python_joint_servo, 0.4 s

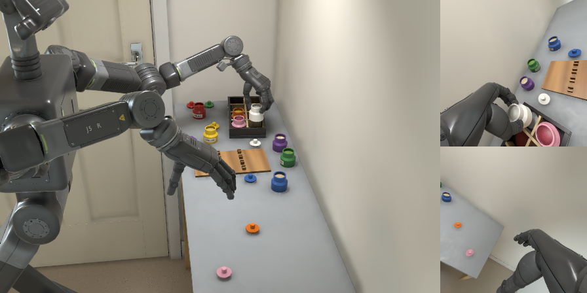R joints 3 119 14 124 98 -58 44, 383 -327 339, 0 0 -100, 100 0 0, 96, tips 15 -12 123, 21 106 124, 4 106 125, -13 107 122, -28 104 102. L joints 54 34 -5 50 53 -82 -50, 603 438 106, 1 0 -100, -84 55 0, 31, tips 15 -24 124, 23 -69 125, 6 -70 125, -10 -43 56, -22 -42 51. Torso joints 346. Base. Camera 360 -1267 1030, 6 84 -53, 100 -7 -1
right.servo_j([0.059, 2.071, 0.252, 2.169, 1.717, -1.019, 0.770])
right.gripper.move(0.096)
right.move_thumb(0.015, -0.012, 0.123)
right.move_index(0.021, 0.106, 0.124)
right.move_middle(0.004, 0.106, 0.125)
right.move_ring(-0.013, 0.107, 0.122)
right.move_little(-0.028, 0.104, 0.102)
left.servo_j([0.951, 0.597, -0.085, 0.878, 0.927, -1.434, -0.868])
left.gripper.move(0.031)
left.move_thumb(0.015, -0.024, 0.124)
left.move_index(0.023, -0.069, 0.125)
left.move_middle(0.006, -0.070, 0.125)
left.move_ring(-0.010, -0.043, 0.056)
left.move_little(-0.022, -0.042, 0.051)
torso.move(0.346)
base.move(0.000, 0.000, 0.000)

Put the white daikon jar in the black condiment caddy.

left.servo_j([0.891, 0.585, -0.072, 0.862, 0.932, -1.361, -0.913])
left.gripper.move(0.016)
left.move_thumb(0.017, -0.041, 0.119)
left.move_index(0.023, -0.060, 0.123)
left.move_middle(0.006, -0.060, 0.122)
left.move_little(-0.022, -0.042, 0.050)
